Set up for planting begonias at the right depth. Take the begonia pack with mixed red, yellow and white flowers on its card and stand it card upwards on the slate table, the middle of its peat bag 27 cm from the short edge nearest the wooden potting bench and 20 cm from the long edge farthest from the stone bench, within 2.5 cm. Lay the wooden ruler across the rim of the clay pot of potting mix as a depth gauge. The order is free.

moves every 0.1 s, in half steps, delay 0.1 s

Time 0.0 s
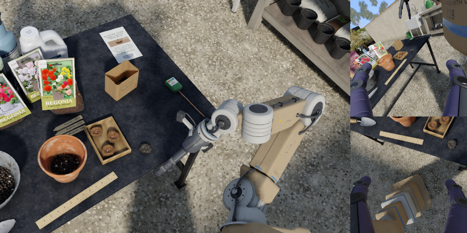C556 R541726366459591495555529578126t500426646i500574647e621679387 L509737242518514597589540477126t500575646i500426647e534756145

R503498499 L503498499
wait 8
R500498500t500501500i500499500
R495498502493506501500t500512500i500488500e503500499
R490498503488510504500e507504499
R492498503490508504500t500510499i500490499e507504499
Rt500507499i500490499
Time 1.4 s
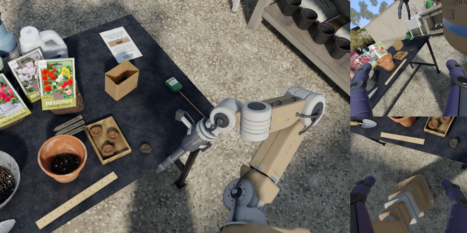C556 R540726366458590493558533575112t500436647i500564647e621680387 L509737242518514597589540477126t500575646i500426647e534756145

Rt500506500i500489500
Rt500506500i500488500
Rt500506500i500488498
Rt500507500i500488494
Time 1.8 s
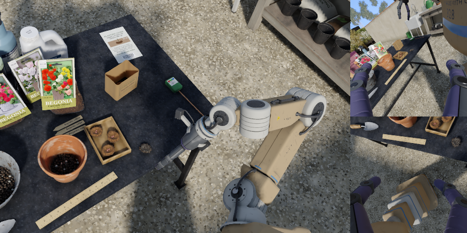C556 R539726367456590492558535573091t500444646i500551647e622680387 L509737242518514597589540477126t500575646i500426647e534756145

R503496497t500508500i500487488
R505496498t500508499i500488486
Rt500508496i500496493
Rt500508492i500497495
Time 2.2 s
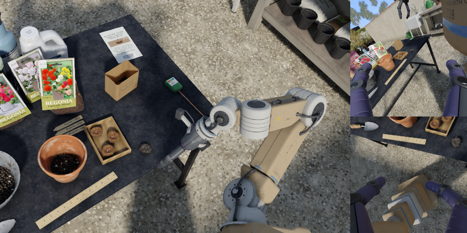C556 R540726366456590492558535573064t500453646i500534635e622680387 L509737242518514597589540477126t500575646i500426647e534756145

Rt500509489
Rt500509490i500500499
Rt500509498i500493497
Rt500499500i500500499
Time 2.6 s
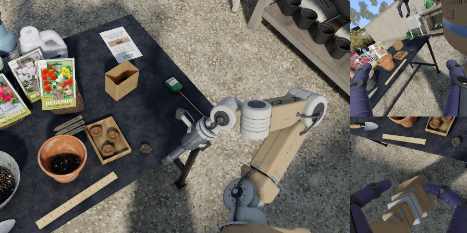C556 R540726367456590492558535573049t500465634i500531631e622680387 L509737242518514597589540477126t500575646i500426647e534756145

R497498501496504500500t500500496i500501500
R490498504488508504500t500501497i500499500
R482500508479516504500t500506499i500490497
R473504513470522505500t500500499i500501501e490532524
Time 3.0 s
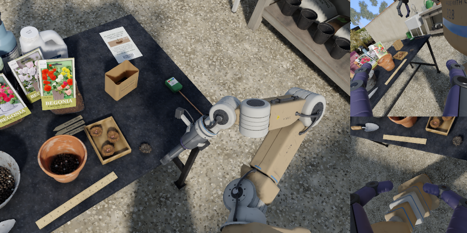C556 R539726367456589490560538570046t500468631i500530630e622681388 L509737242518514597589540477126t500575646i500426647e534756145

R465510518461530506500t500499498e486542529
R457516521455534505500
R447524524452540502500
R440538525448544496500e460562540
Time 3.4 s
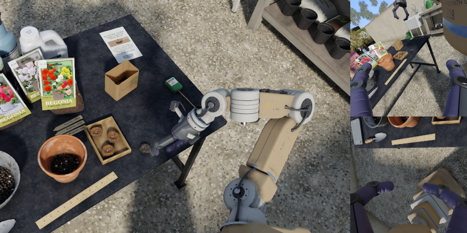C556 R531728370449583476570556545045t500469630i500530631e619690394 L509737242518514597589540477126t500575646i500426647e534756145

R433552522444546488500e447566541
R430566519445546482500e436566537
R428582514450546475500e429560532
R427596505454546469500e422558529
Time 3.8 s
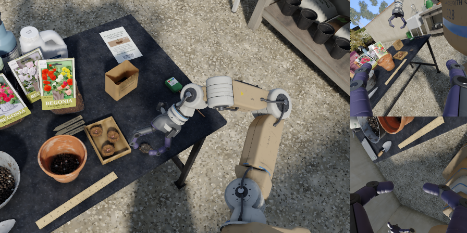C556 R517739375446574461581558498046t500469630i500531631e608703402 L509737242518514597589540477126t500575646i500426647e534756145

R430606498461546463500e414550521
R438610492471542460500e413544512
R445614491478542459500e412538505
R455610493488538461500e415524498 Le500496500
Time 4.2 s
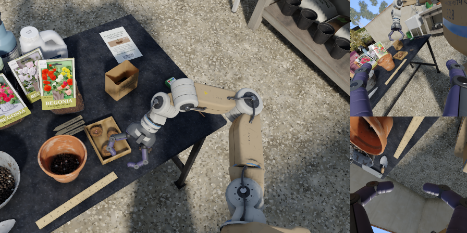C556 R503760375452575455586529458046t500468630i500531631e591713406 L509737242518514597589540477126t500575646i500426647e534756145

R465604495498536462500e420512496
R475590503507532466500e423504493
R483578510510530470500e431500489
R490562515512526475500e440494489
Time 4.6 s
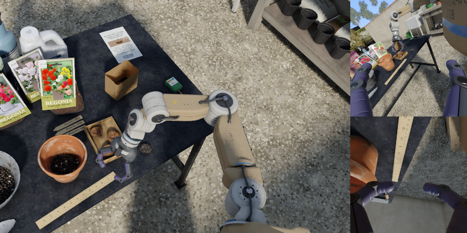C556 R495783374464585462577504436046t500468630i500531631e575717405 L509737242518514597589540477126t500575646i500426647e534756145

R493548517515522480500e449494488
R496534516514516486500e459496490
R497522512510510491500
R500510506506506496500
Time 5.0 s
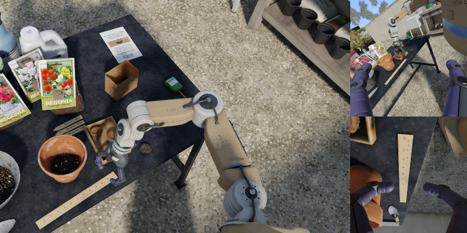C556 R493794378472593475566499425046t500468630i500531631e565716403 L509737242518514597589540477126t500575646i500426647e534756145

R503502503
hold
hold
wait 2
R491516490
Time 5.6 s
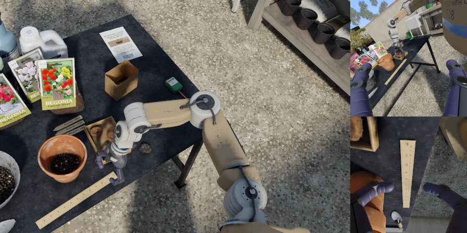C556 R493796380473594478564500423046t500468630i500531631e564716402 L509737242518514597589540477126t500575646i500426647e534756145

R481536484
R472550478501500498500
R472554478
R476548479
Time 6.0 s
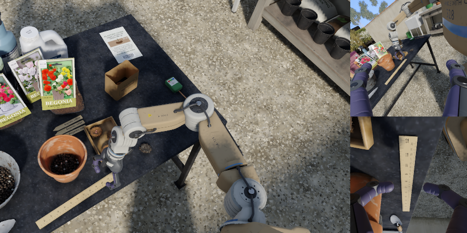C556 R489803377474594478565499424046t500468630i500531631e558719400 L509737242518514597589540477126t500575646i500426647e534756145

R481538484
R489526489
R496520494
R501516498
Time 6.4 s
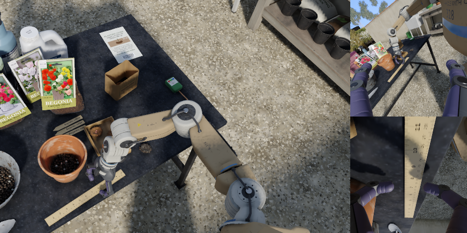C556 R485812374475594478565499424046t500468630i500531631e552723397 L509737242518514597589540477126t500575646i500426647e534756145

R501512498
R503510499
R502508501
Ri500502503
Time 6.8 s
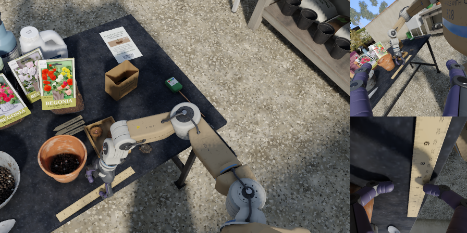C556 R485814373474594478565499424045t500468630i500530628e552724396 L509737241518514597589540477126t500575646i500426647e534756145

hold
R502502501t500499501
R502488501t500503500i500496502
R503474497t500506498i500492500
R509476484t500509497i500486496
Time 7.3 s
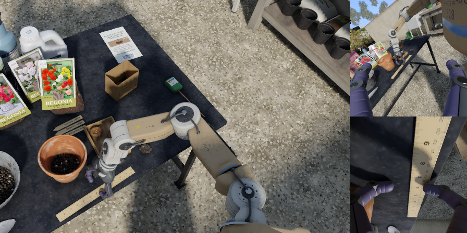C556 R485813373475594478564499424045t500469630i500530630e552724396 L509737242518514597589540477126t500575646i500426647e534756145

R515488474t500499500i500502501
R512506481
R506516491
R503518497
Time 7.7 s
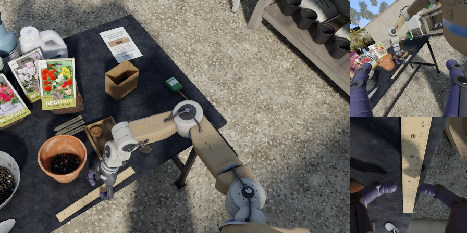C556 R486811370474594478564500423037t500472629i500525630e553723397 L509737242518514597589540477126t500575646i500426647e534756145

R503516499
hold
R502504501t500500501
hold
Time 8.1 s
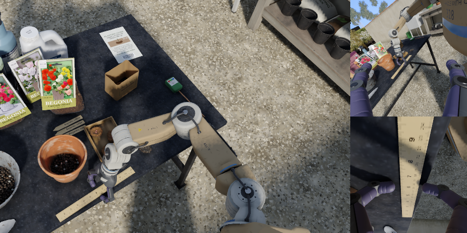C556 R487814370474594478564500424042t500470629i500529630e553725397 L509737242518514597589540477126t500575646i500426647e534756145

hold
R502502501t500505501i500496501
R502500501
R503500499
Rt500503500i500496501
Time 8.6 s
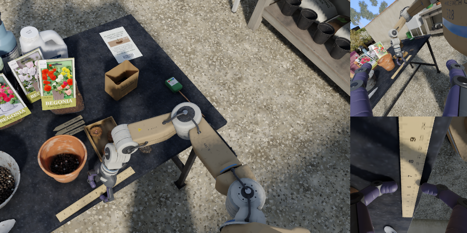C556 R486814370474594478564500424035t500475630i500527630e553725397 L509737242518514597589540477126t500575646i500426647e534756145

Ri500496501
Rt500497501i500496501
Ri500496501
Ri500496501
Rt500498500i500495500
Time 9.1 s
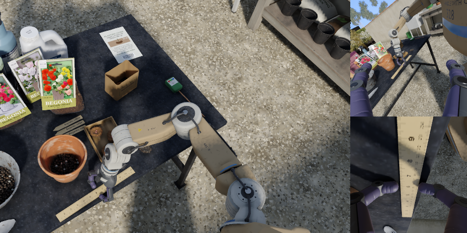C556 R487814369474594478565500424031t500475630i500522630e553725397 L509737242518514597589540477126t500575646i500426647e534756145

Ri500495500
Ri500495500
Ri500496501
Ri500496501
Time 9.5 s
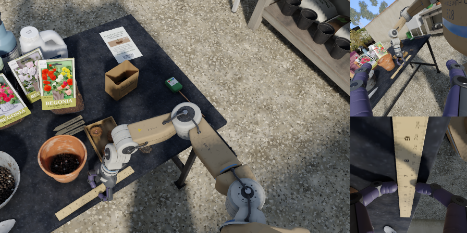C556 R486814369474594478565500424027t500474629i500517630e553725397 L509737242518514597589540477126t500575646i500426647e534756145

Ri500496501
Rt500505499i500496498
R501498503
R501492503t500507499i500495498
R504482501
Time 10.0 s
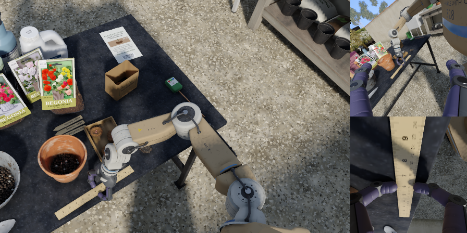C556 R486814370474594478564500424024t500475629i500515630e553725397 L509737242518514597589540477126t500575646i500426647e534756145

R506468500i500493497e507480505
R511458500t500506498i500491495
R518446499i500490495
R523440501t500507497i500489494
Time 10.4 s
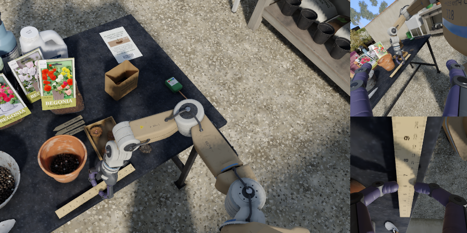C556 R487809370474594478564500423024t500476630i500516631e554721398 L509737242518514597589540477126t500575646i500426647e534756145

R523440503
R521446502t500508496i500488493
R513468501i500487493
Rt500509496i500486493
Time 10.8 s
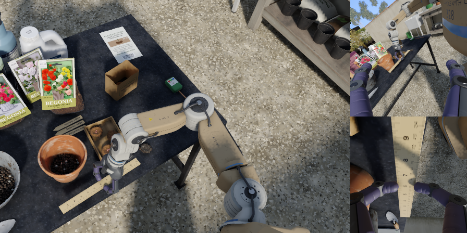C556 R492797370474594478564500423024t500476630i500516631e560717401 L509737242519514597589540477126t500575646i500426647e534756145

R503496499i500486492
Ri500487493
R503492499
R503472499
